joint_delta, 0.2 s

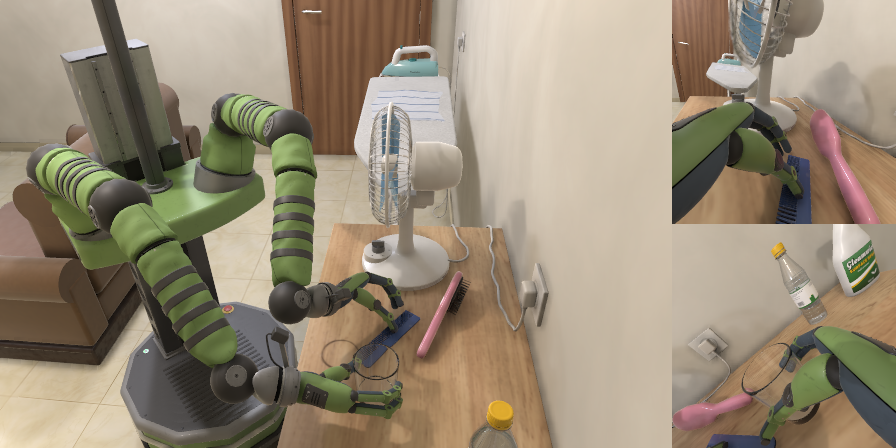R joints -12 79 -23 51 -79 -47 132, 865 61 944, -8 91 -40, 100 8 0, 84, tips 15 -9 144, 23 89 144, 6 90 144. L joints -11 76 12 62 96 -103 8, 759 202 923, 45 54 -71, 59 -78 -21, 44, tips 17 -11 147, 23 -71 144, 6 -70 143. Torso joints 523. Camera 1325 -322 1676, -68 47 -56, 60 80 -6

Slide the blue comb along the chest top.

R500500499499499500503485t501510502i499488499m500496500 L500499500499501498495498t498500499i500500500
